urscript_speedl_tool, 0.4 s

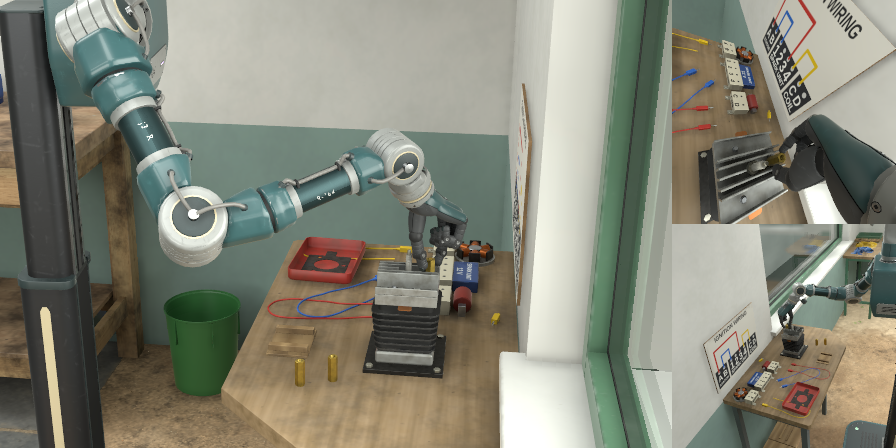R 157 648 1534, -2 100 -3, 79 3 62, 9, tips 14 30 124, 16 64 126, 6 44 66, -10 42 59, -22 41 53. Base. Camera 829, 0 36 93, 100 0 0

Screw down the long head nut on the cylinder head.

speedl(in_tool([0.001, 0.003, 0.003, -0.04, -0.04, -2.11]), a=5)
rq_move(230)
set_thumb([0.003, -0.003, 0.000])
set_index([0.000, 0.000, 0.000])
set_middle([0.000, 0.001, 0.006])
set_ring([0.000, -0.003, 0.014])
set_little([0.002, -0.001, 0.010])
set_base([0.000, 0.000, 0.000])
